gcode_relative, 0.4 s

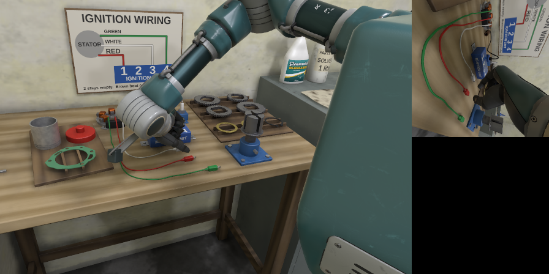R 500 -170 50, -28 -65 -71, 92 -39 0, 10, tips 15 29 125, 15 64 125, 6 44 74, -10 40 66, -22 39 59. Base. Camera 59 288 427, 55 -69 -48, -75 -65 8

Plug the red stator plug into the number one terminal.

G91 G1 X-5.2 Y-6.4 Z-28.3 A0.0 B0.0 C0.0 S10.1
